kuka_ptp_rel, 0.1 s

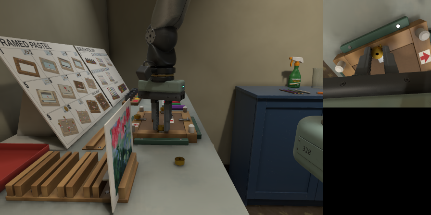R joints 15 31 -16 124 17 27 65, 404 -199 43, 0 0 -100, 94 -34 0, 20. Torso joints 513. Base. Camera 392 326 219, 2 -97 -23, -100 -2 0

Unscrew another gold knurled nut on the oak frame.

PTP_REL {A1 2.68, A2 -0.22, A3 3.08, A4 -0.06, A5 -3.39, A6 -0.16, A7 -9.46}
GRIP(0.4)
